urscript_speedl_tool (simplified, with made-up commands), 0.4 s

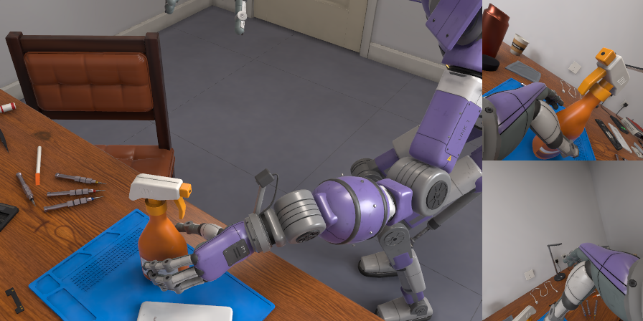R -58 367 808, -31 51 -80, -93 -34 14, 96, tips 15 -13 123, 21 106 124, 4 107 125, -13 107 121. L -122 664 568, -86 34 37, 40 1 92, 82, tips 15 2 125, 21 -95 126, 4 -95 126, -12 -96 121. Camera 748, 0 64 77, 100 0 0

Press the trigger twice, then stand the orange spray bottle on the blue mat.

right: speedl(in_tool([0.000, 0.000, 0.000, 0.00, 0.00, 0.00]), a=5)
right: rq_move(0)
right: set_thumb([0.000, 0.000, 0.000])
right: set_index([0.000, 0.000, 0.000])
right: set_middle([0.000, 0.000, 0.000])
right: set_ring([0.000, 0.000, 0.000])
left: speedl(in_tool([0.024, 0.000, -0.165, 0.00, 0.00, 0.00]), a=5)
left: rq_move(1)
left: set_thumb([0.000, 0.024, -0.005])
left: set_index([0.000, -0.023, -0.005])
left: set_middle([0.000, -0.024, -0.001])
left: set_ring([0.000, -0.024, 0.000])
